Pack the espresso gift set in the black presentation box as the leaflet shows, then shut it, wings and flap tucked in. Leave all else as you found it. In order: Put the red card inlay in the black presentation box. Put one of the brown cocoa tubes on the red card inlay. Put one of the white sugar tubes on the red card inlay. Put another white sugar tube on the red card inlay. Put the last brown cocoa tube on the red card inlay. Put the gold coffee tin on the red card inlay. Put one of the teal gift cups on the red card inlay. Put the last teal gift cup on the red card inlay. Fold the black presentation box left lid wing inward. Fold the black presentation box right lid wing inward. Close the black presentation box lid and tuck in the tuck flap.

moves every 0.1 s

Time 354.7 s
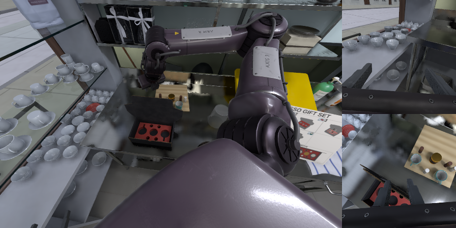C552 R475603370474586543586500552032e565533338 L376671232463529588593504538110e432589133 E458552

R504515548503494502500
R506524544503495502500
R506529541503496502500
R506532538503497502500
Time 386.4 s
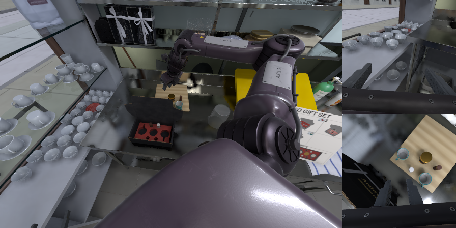C552 R497617385471592528572501569030e582545333 L376670232463529588592504538110e431589133 E458552

R510548519506494505500
R508549517507495507500
R507550515507495507500
R506550513507495507500e500515501 Le499501501
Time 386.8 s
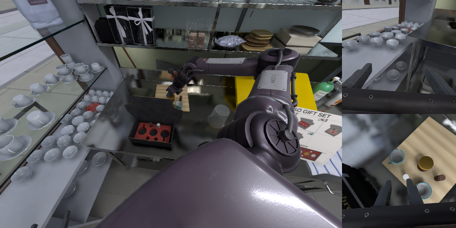C552 R500639393461586533566500576030e585552331 L376670232463529588593504538110e431589133 E458552

R505549512507496508500
R504547510507497508500
R500538507505497507500e487516507
R498527504503498505500
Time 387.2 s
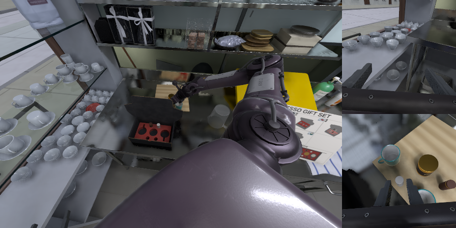C552 R502660399451579538561500579030e582558333 L376670232463529588592504538110e431589133 E458552

R498515501502500503500
R498504498
hold
R500499498
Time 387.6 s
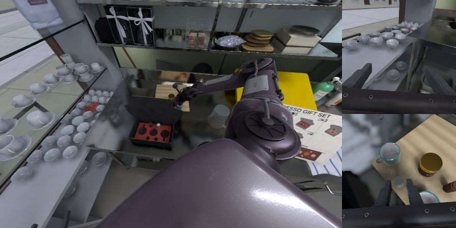C552 R501664399449577539561500579030e580560334 L376671232463529588593504538110e431589133 E458552

hold
R499503501500500500516
R496508502
R494514503500499500500
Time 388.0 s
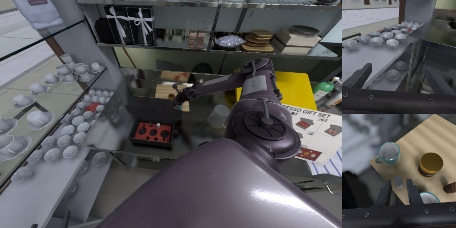C552 R500666400449577539561501579030e578561335 L376671232463529588593504538110e431589133 E458552

R493518504
R493518504501500500500
R495514503
R497508501
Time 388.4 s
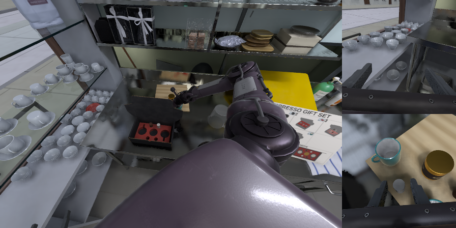C552 R498674402449577539560500580046e571566338 L376671232463529588592504538110e431589133 E458552

hold
hold
R501499499
hold
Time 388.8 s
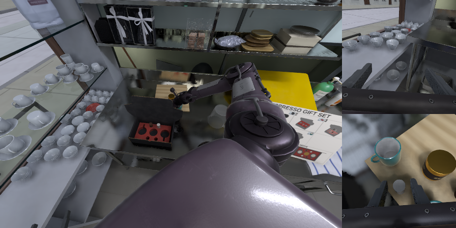C552 R497674402449576539561500580046e571566338 L376671232463529588593504538110e431589133 E458552

R501499499500500500470
hold
hold
R500499499
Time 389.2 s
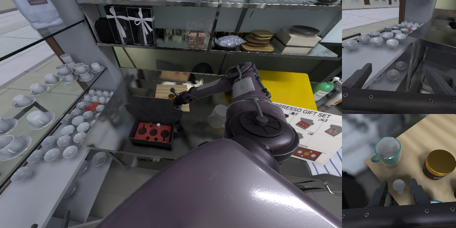C552 R497674402449577539561500580046e571566338 L376671232463529588593504538110e431589133 E458552

hold
hold
hold
hold
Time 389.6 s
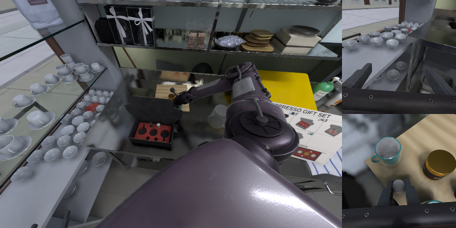C552 R497674402449577539561500580023e571566338 L376671232463529588593504538110e431589133 E458552

R501499500500500500491
hold
R500500499
hold
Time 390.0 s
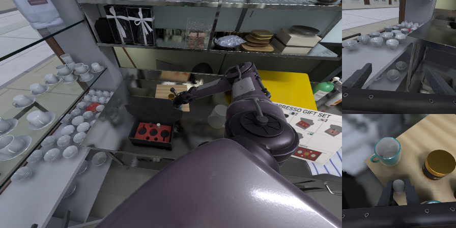C552 R497674402449577539561500580022e571566338 L376671232463529588593504538110e431589133 E458552

hold
hold
hold
R501492499
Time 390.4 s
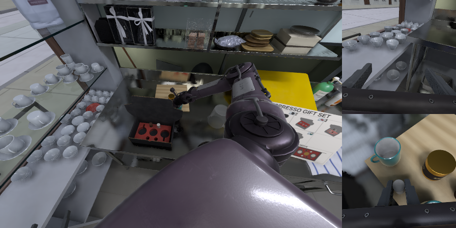C552 R497674402449576539561500580022e571566338 L376671232463529588593504538110e431589133 E458552

R501483499
R499470499500498500500
R497460496500495500500
R493453492500491500500
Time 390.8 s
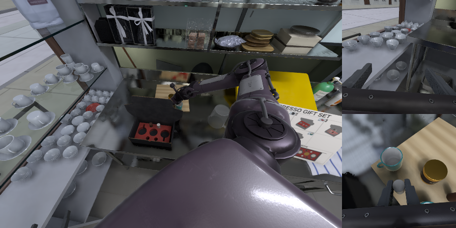C552 R497662401448577537558500582022e577561336 L376671232463529588593504538110e431589133 E458552

R490450489500489500500
R488450486500488500500
R487451484500488500500
R486452483499490500500
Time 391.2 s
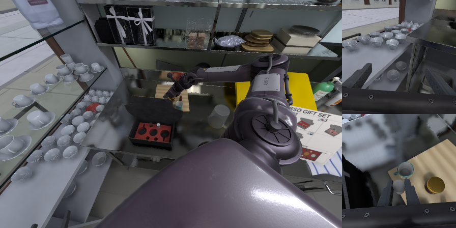C552 R492641396442576528543499590022e585555332 L376671232463529588593504538110e431589133 E458552

R485452481499491500500
R485453479500492500500
R484454477500494500500
R483457476500495500500
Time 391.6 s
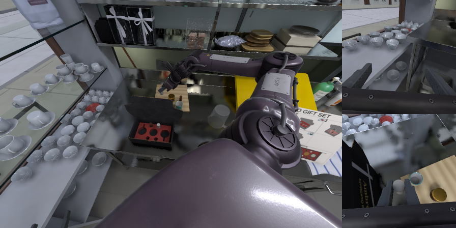C552 R485620387439576521532500595022e588553329 L376671232463529588593504538110e431589133 E458552

R481459474500495500500
R480461470499496500500e495491502
R479465467499497500500e493490504
R478472463500498500500e493490504
